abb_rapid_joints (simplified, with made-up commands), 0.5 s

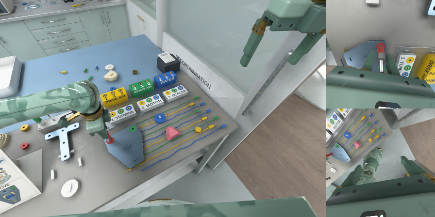R joints 133 56 -108 110 158 -121 94, 387 -276 406, 0 0 -100, 0 -100 0, 110. L joints 71 48 -88 112 101 -100 -160, 396 211 99, 0 2 -100, 97 25 0, 32. Torso joints 460. Base. Head -4 51. Camera 107 -5 592, 62 -4 -78, -6 -100 0
T_ROB_R: MoveAbsJ [133.1,55.9,-108.1,109.9,157.8,-121.1,93.8], v10, fine, tool0;
T_ROB_R: g_MoveTo 110.0;
T_ROB_L: MoveAbsJ [70.5,47.7,-88.0,111.8,101.3,-100.4,-159.6], v10, fine, tool0;
T_ROB_L: g_MoveTo 32.0;
Set_torso [460.5];
Set_base [0.0,0.0,0.0];
Set_head [-3.7,51.4];

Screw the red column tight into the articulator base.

T_ROB_R: MoveAbsJ [132.9,55.9,-108.1,110.0,157.6,-120.9,93.7], v10, fine, tool0;
T_ROB_L: MoveAbsJ [73.7,47.7,-91.8,111.2,102.4,-97.5,-120.0], v40, fine, tool0;
Set_torso [461.9];
Set_base [0.0,0.1,0.0];
